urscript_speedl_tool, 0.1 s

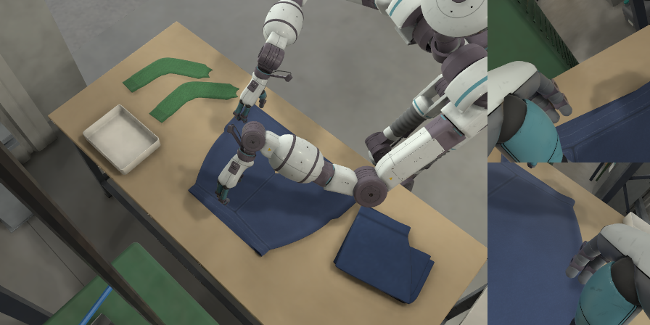R 1 1585 1112, 0 100 1, -73 0 -68, 80, tips 21 9 154, 30 108 155, 6 110 154. L -79 1569 762, 1 100 0, 59 0 81, 72, tips 22 -14 154, 30 -106 155, 6 -107 154. Base. Camera 1677, -2 88 48, 100 2 0

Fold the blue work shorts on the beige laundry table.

speedl(in_tool([-0.081, -0.016, 0.053, -0.01, -0.01, -0.12]), a=5) # right
rq_move(89) # right
set_thumb([-0.002, -0.033, -0.010]) # right
set_index([0.000, 0.000, 0.000]) # right
set_middle([0.000, 0.000, 0.000]) # right
speedl(in_tool([0.198, -0.024, 0.060, 0.01, 0.02, -0.20]), a=5) # left
rq_move(93) # left
set_thumb([0.001, -0.007, 0.010]) # left
set_index([0.000, 0.031, -0.001]) # left
set_middle([0.001, 0.012, 0.005]) # left
set_base([0.000, 0.000, 0.00])
